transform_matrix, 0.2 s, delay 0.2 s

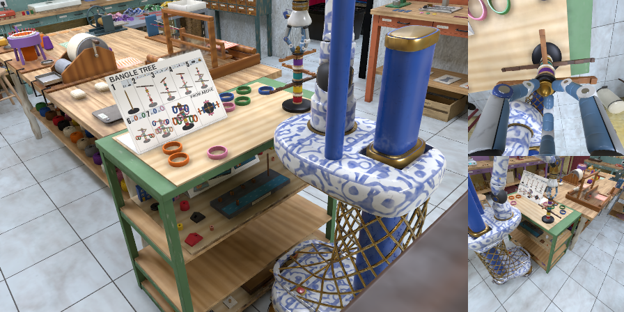R 400 -222 1114, 2 1 -100, -66 -75 -2, 21, tips 0 -20 146, 15 11 145, -12 13 145. Base. Camera -629 960 1560, 67 -53 -51, -65 -76 -7
matrix: 0.748 -0.663 0.021 0.400 -0.663 -0.748 0.014 -0.222 0.006 -0.024 -1.000 1.114; gripper: 0.021; thumb: 0.000 -0.020 0.146; index: 0.015 0.011 0.145; middle: -0.012 0.013 0.145
base: 0.000 0.000 0.000

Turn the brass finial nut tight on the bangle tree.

matrix: 0.736 -0.677 0.017 0.401 -0.677 -0.736 0.008 -0.223 0.007 -0.017 -1.000 1.115; gripper: 0.024; thumb: 0.000 -0.021 0.146; index: 0.016 0.011 0.146; middle: -0.013 0.013 0.145
